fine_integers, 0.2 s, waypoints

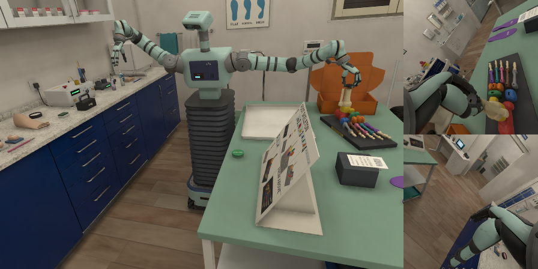R 392 -401 396, 0 0 -100, 100 0 0, 81, tips 13 -10 103, 18 89 104, 3 90 105. L 256 807 221, 0 0 -100, -50 -86 0, 22, tips 14 -21 104, 18 -53 104, 4 -58 105. Base. Camera 1639 437 600, -86 -27 -44, -27 96 -8
39162,-40066,39643,-22204,-22192,-40,8060,1260,-1036,10329,1783,8899,10428,339,8962,10528,25554,80654,22091,30323,-8191,-15,2167,1438,-2078,10407,1811,-5257,10438,378,-5752,10483,0,0,0

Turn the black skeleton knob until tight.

39173,-40034,39612,-22208,-22204,2,8060,1258,-1031,10331,1785,8896,10429,337,8961,10529,25399,80790,22081,27880,-14585,67,690,1234,-3227,10103,1713,-4743,10237,412,-5243,10309,-9,8,0
